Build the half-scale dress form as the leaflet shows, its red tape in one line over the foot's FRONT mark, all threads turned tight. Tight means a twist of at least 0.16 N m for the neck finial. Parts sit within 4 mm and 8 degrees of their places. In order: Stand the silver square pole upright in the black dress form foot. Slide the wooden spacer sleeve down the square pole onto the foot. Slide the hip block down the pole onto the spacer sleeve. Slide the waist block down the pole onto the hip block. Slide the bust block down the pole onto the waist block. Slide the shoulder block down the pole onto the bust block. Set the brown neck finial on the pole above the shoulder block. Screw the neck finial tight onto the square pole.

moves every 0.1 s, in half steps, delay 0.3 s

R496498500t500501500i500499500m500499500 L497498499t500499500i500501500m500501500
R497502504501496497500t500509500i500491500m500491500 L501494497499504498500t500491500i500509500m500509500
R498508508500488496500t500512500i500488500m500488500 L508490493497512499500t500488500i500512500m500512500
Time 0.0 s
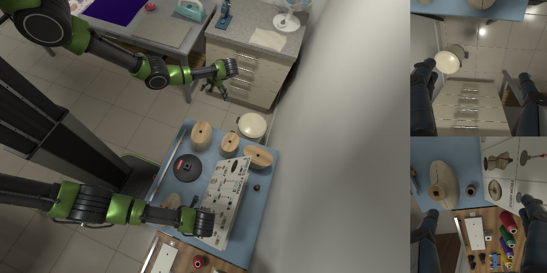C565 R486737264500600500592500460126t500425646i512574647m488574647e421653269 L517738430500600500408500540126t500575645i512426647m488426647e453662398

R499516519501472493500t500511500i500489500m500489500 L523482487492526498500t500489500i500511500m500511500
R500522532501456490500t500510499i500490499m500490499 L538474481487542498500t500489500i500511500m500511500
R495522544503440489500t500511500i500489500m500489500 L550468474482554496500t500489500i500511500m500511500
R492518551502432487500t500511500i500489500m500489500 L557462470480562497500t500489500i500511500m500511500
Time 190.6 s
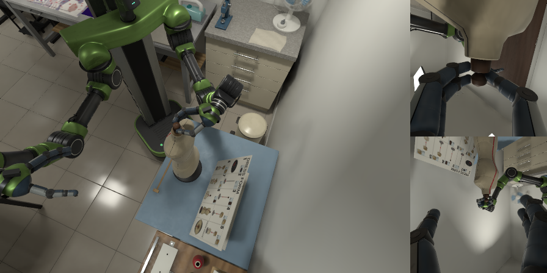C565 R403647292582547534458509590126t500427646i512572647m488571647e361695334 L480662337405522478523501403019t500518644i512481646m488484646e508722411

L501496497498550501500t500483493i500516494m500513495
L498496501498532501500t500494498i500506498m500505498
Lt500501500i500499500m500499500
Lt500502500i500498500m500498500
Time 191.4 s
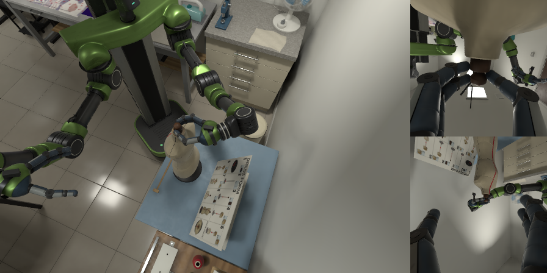C565 R403647292582547534458509590126t500427646i512572647m488571647e361695334 L481662335407520530470501405024t500520644i512478646m488481646e508688408

hold
Lt500501501m500497500
Lt500502501
hold
Lt500502500i500499500
Lm500499500
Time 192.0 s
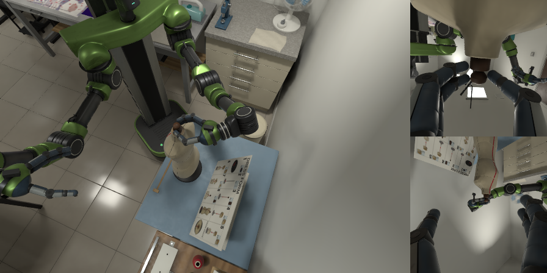C565 R403647292582547534458509590126t500427646i512572647m488571647e361695334 L481661335407520529470500405029t500523644i512476646m488478646e507688408

Lt500501500
L501500506499494498500
L500500509499480498500
L500502512497466499500
L499502514498456501500
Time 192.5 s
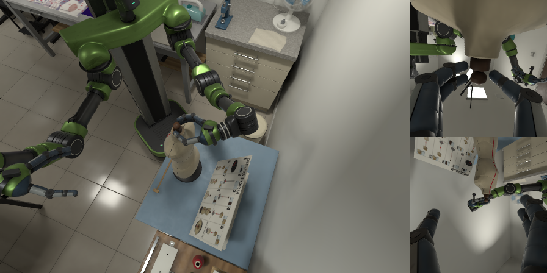C565 R403647292582547534458509590126t500427646i512572647m488571647e361695334 L481661335407520529470500405033t500525645i512475647m488476646e508688408

L499500514498446501500
L499498514499444503500t500495500i500506500m500506500
L498496513498458501500t500489500i500512500m500512500
L499496510t500489500i500512500
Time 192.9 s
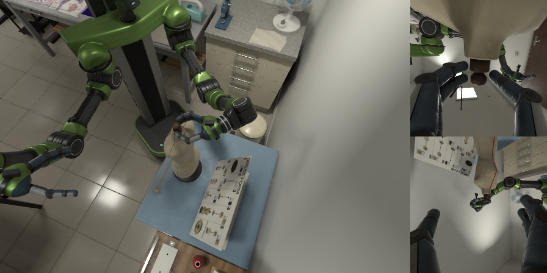C565 R403647292582547534458509590126t500427646i512572647m488571647e361695334 L481662336403521511489500401033t500526645i512475647m488476646e509702408

L498498505500494500500t500497499i500503499m500502499
L499498503500504500500t500491495i500507496m500505497
L501498502500518500500t500484492i500511494m500510495
L502498499500532500500i500512495
